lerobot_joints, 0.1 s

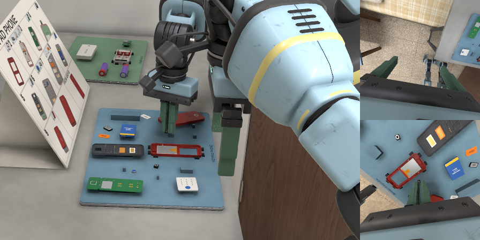R joints 137 44 -111 120 -86 76 7, 442 -186 849, 0 -1 -100, 91 -40 0, 6. L joints 145 63 -77 120 118 -113 63, 381 300 1076, 0 0 -100, 0 -100 0, 110. Torso joints 343. Base. Camera 479 1017 1467, -5 -89 -45, -100 2 6
{"right_j1.pos": 136.8, "right_j2.pos": 43.5, "right_j3.pos": -111.4, "right_j4.pos": 119.7, "right_j5.pos": -85.6, "right_j6.pos": 76.1, "right_j7.pos": 7.4, "right_grip.pos": 5, "left_j1.pos": 145.1, "left_j2.pos": 63.3, "left_j3.pos": -77.1, "left_j4.pos": 119.6, "left_j5.pos": 117.9, "left_j6.pos": -113.0, "left_j7.pos": 63.3, "left_grip.pos": 100, "t1.pos": 342.9, "forward.pos": 0.0, "left.pos": 0.0, "turn_left.pos": 0.0}

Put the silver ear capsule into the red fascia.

{"right_j1.pos": 135.0, "right_j2.pos": 38.8, "right_j3.pos": -109.7, "right_j4.pos": 114.9, "right_j5.pos": -85.2, "right_j6.pos": 76.3, "right_j7.pos": -7.9, "right_grip.pos": 6, "left_j1.pos": 145.1, "left_j2.pos": 63.3, "left_j3.pos": -77.1, "left_j4.pos": 119.7, "left_j5.pos": 117.9, "left_j6.pos": -113.0, "left_j7.pos": 63.3, "left_grip.pos": 100, "t1.pos": 342.6, "forward.pos": -0.1, "left.pos": -0.1, "turn_left.pos": 0.0}
